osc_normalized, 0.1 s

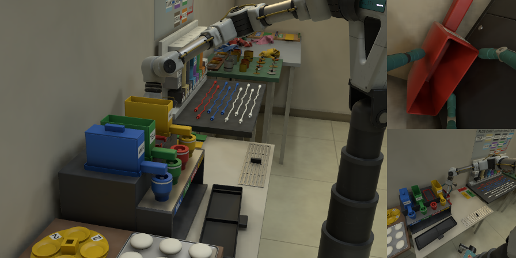R 620 -321 91, 11 32 -94, 32 88 34, 91, tips 0 -52 199, 45 26 199, -45 26 199. Base. Camera 765 1079 742, -20 -91 -37, -98 20 3

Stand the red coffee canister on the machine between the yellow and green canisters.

[0.000, 0.000, 0.000, 0.000, 0.000, 0.000, -0.05, 0.000, 0.000, 0.000, 0.000, 0.000, 0.000, 0.000, 0.000, 0.000, 0.000, 0.000, 0.000]
